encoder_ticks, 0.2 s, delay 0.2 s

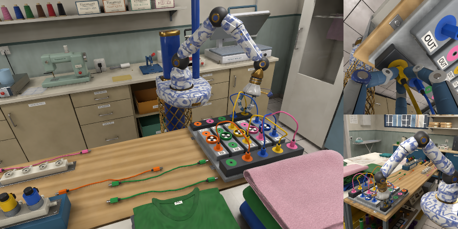R joints -43 38 1 102 -23 51 131, 428 245 67, 10 -32 -94, 30 -89 33, 9, tips 0 -12 143, 11 7 143, -10 7 142. Torso joints 586. Base. Camera 1278 -381 612, -85 21 -48, 27 96 -7
1560,2481,2055,3207,1785,2629,3541,9,0,-12,143,11,7,143,-10,7,142,586,0,0,2048

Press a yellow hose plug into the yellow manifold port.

1558,2508,2051,3207,1781,2605,3549,26,0,14,124,-22,-13,112,22,-13,112,585,0,0,2048
